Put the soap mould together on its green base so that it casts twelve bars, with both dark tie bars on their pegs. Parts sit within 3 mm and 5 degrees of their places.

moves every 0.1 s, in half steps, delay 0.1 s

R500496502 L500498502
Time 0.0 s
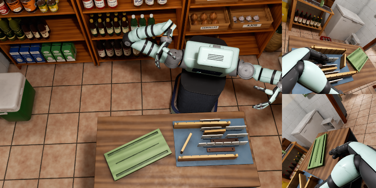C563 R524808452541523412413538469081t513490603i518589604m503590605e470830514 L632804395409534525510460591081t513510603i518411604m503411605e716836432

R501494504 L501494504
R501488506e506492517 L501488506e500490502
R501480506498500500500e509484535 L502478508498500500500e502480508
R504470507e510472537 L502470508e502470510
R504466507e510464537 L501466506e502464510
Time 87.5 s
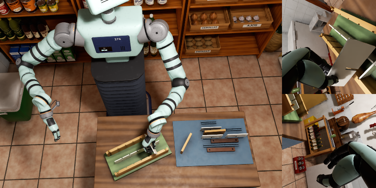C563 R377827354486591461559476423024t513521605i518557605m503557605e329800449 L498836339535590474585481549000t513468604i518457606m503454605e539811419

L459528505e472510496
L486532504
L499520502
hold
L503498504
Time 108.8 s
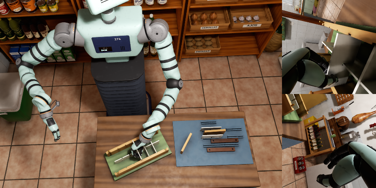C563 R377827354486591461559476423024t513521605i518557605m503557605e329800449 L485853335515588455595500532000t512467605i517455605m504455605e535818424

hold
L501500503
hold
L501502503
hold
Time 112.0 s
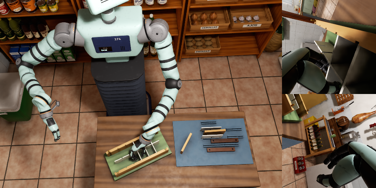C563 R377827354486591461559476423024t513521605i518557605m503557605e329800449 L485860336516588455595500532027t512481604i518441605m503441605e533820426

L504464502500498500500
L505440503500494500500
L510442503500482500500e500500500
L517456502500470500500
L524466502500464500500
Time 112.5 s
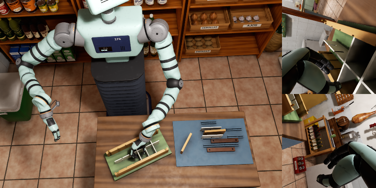C563 R377827354486591461559476423024t513521605i518557605m503557605e329800449 L486849336520588457591499541028t512481604i518441605m504441605e534820426

L532474504498462499500
L538482505498462499500
L541488504498462499500
L541494504498464499500
L541498509498464499500
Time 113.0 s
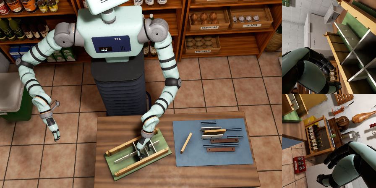C563 R377827354486591461559476423024t513521605i518557605m503557605e329800449 L496844337534588466571500571028t512481604i518441605m504441605e533823429

L541500509498464499500
L541498509498464499500
L541500509501462498500
L540500511501462498500
L540500511499464497500
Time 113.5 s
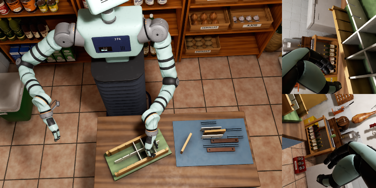C563 R377827354486591461559476423024t513521605i518557605m503557605e329800449 L508845339544588480542500591028t512481604i518441605m504441605e528826432

L542500512499464497500
L541500513501464498500
L542500514501462498500e491502500
L540502515499464497500e502498496
L541500513498464499500e500498496
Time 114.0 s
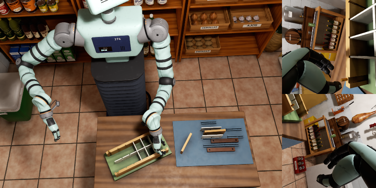C563 R377827354486591461559476423024t513521605i518557605m503557605e329800449 L519846343549587497508500600028t512481604i518441605m504441605e526827433

L540500515500464500500e501494494
L541500516501462498500e499494493
L540498518501464498500e496496491
L539498517501464498500e500496491
L540500518501464498500e497494489
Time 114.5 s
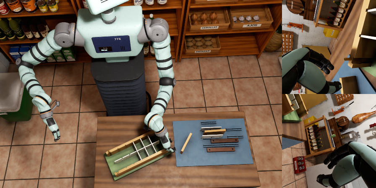C563 R377827354486591461559476423024t513521605i518557605m503557605e329800449 L530846347548587514473499596028t512481604i518441605m504441605e526826431

L540500518498464499500e499492490
L540500519501462498500e501492489
L541500520501462498500
L540500519501464498500
L540500519501464498500
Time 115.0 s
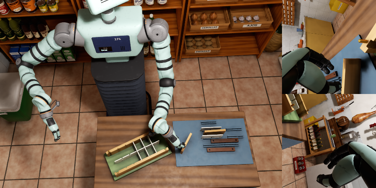C563 R377827354486591461559476423024t513521605i518557605m503557605e329800449 L541847353541586530441500580028t512481604i518441605m504441605e524825429

L539502521500464500500
L539506521500464500500
L537512520501464498500
L532516520501466498500
L524526515501480498500
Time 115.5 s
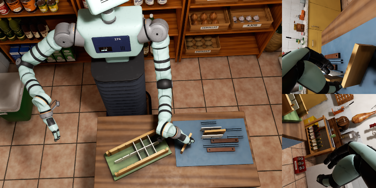C563 R377827354486591461559476423024t513521605i518557605m503557605e329800449 L551850358528586543417499555028t512481604i518441605m504441605e521823426

L513532509
L508520507
hold
hold
hold
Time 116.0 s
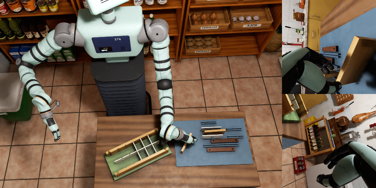C563 R377827354486591461559476423024t513521605i518557605m503557605e329800449 L553855360526586545414500550028t512481604i518441605m504441605e522824427

L503516499
L505534496
L504536497e514496499
L502530501
L503516504
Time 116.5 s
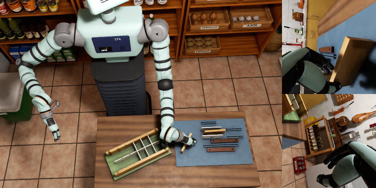C563 R377827354486591461559476423024t513521605i518557605m503557605e329800449 L554862359526585545414500550028t512481604i518441605m504441605e524823426

L501504503
hold
hold
Lt500498500i500503500m500503500
Lt500495500i500505500m500505500
Li500505500m500505500
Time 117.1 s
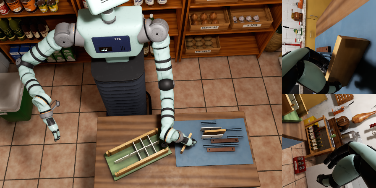C563 R377827354486591461559476423024t513521605i518557605m503557605e329800449 L554864359526586545414500550026t512480604i517442605m504442605e524823426

Li500505500m500505500
Lt500497500i500505500m500505500
Lt500497500i500505500m500505500
Lt500497500i500505500m500505500
Lt500496500i500506500m500505500
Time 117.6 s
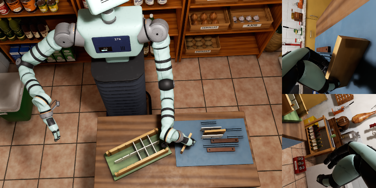C563 R377827354486591461559476423024t513521605i518557605m503557605e329800449 L554864359526586545414500550012t512475604i517450605m504450605e524823426

Lt500496500i500506500m500506500
Lt500499500i500502499m500501499
Lt501494498i500503498m500501498
Lt501489496i500505497m500502498
L501494503t501487496i500507497m500503498
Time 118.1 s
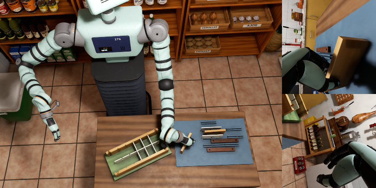C563 R377827354486591461559476423024t513521605i518557605m503557605e329800449 L554864359526586545414500550009t513474604i518452605m503452605e524823426

L501480503
L501466503i499508497m500505498
L502448501
L502436501
L501438503
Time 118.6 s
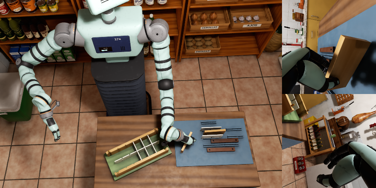C563 R377827354486591461559476423024t513521605i518557605m503557605e329800449 L554855359526586544414500551007t513473604i518453605m503453605e522823426

L501448503500500500500
L502470501
L502490501
hold
hold
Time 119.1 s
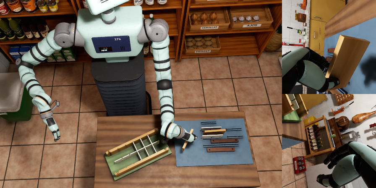C563 R377827354486591461559476423024t513521605i518557605m503557605e329800449 L554846359526586544414500551007t513473604i518453605m503453605e521822425

L478484495499516502500
L453470486501532503500
L445466484503536504500e496500503
L445468483503536504500
L445470483503536504500
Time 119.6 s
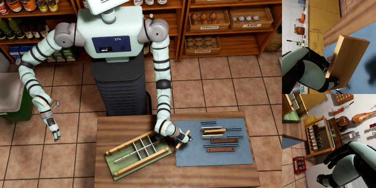C563 R377827354486591461559476423024t513521605i518557605m503557605e329800449 L544841356534586539427498569007t513473604i518453605m503453605e520823426

L443472483504536505500
L443476483504536505500
L442482482503538504500
L440488481503538504500
L442494482504536505500e503494490
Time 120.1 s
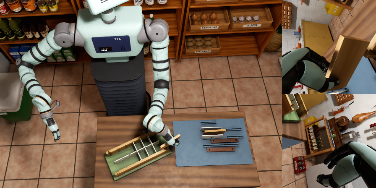C563 R377827354486591461559476423024t513521605i518557605m503557605e329800449 L528835349544586527456493590007t513473604i518453605m503453605e517822424

L440496481504536505500m501503499e506492489
L440496481504536502500e509488487
L440496481504538502500e521480482
L442498482505538503500e529474477
L443498483505536503500e517476477
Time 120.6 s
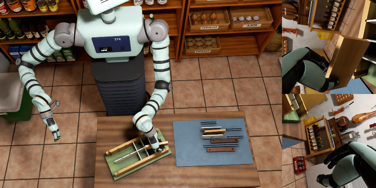C563 R377827354486591461559476423024t513521605i518557605m503557605e329800449 L510835343550585514491489599008t513473604i518453605m504452605e521818420

L442498482504536505500e504480480
L440496481505538503500
L440496481504538502500
L442496482504536502500
L442496482504536502500
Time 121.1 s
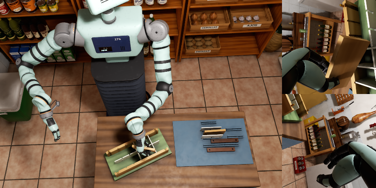C563 R377827354486591461559476423024t513521605i518557605m503557605e329800449 L493835337552585500526484595008t513473604i518453605m504452605e520812414

L442496482504538500500
L442498482504538500500
L440498481504538500500e489464474
L443496480503538499500e492456468
L444496481503536499500e485460473
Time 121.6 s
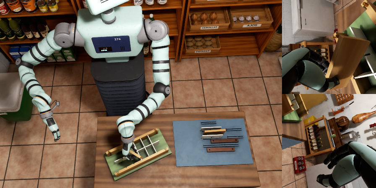C563 R377827354486591461559476423024t513521605i518557605m503557605e329800449 L474835330551585484560479577008t513473604i518453605m504452605e516804407

L443496480504536500500
L443496480504538500500
L442496482503538499500
L442496482501538498500
L443500483501536498500
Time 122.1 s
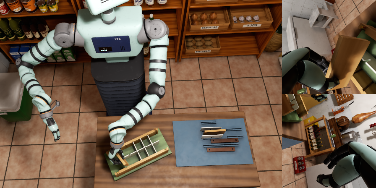C563 R377827354486591461559476423024t513521605i518557605m503557605e329800449 L459835324545585472581475553008t513473604i518453605m504452605e505794402

L458510486503524499500
L473516492502512501500
L488510498499506502500
hold
hold
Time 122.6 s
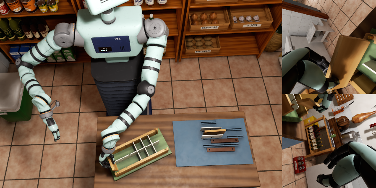C563 R377827354486591461559476423024t513521605i518557605m503557605e329800449 L450838320541585465588474539008t513473604i518453605m504452605e497790401

hold
L503512504497498501500
L503528504495498502500
L503524504
L503514504498500499500
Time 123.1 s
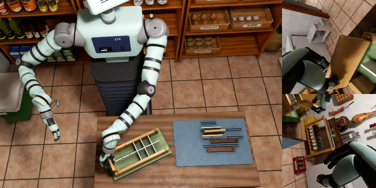C563 R377827354486591461559476423024t513521605i518557605m503557605e329800449 L450842320540584464588475540008t513473604i518453605m504452605e497792402

L500506504498496499500
L498500504497492501500
L500498504498492499500
L501498507500496500500
L502500505501500503500
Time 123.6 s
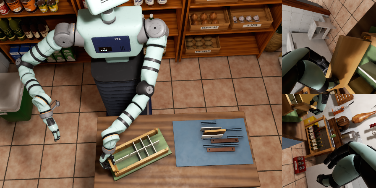C563 R377827354486591461559476423024t513521605i518557605m503557605e329800449 L450844321543583464586475545008t513473604i518453605m504452605e495792403

L504500502502504505500
L504500502501508510500
L505500503499510515500
L511500504493506521500
L517502507491500525500
